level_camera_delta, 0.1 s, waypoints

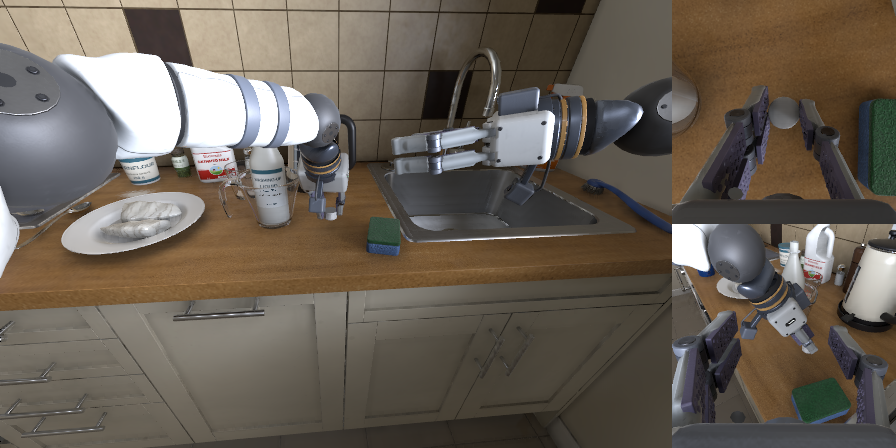R 109 99 364, -85 24 47, 48 0 88, 80. L -13 263 492, 7 85 52, 99 1 -14, 27. Camera 322, 0 53 85, 100 0 0

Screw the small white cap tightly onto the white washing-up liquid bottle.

R499501501500500500500 L473436458510489501474
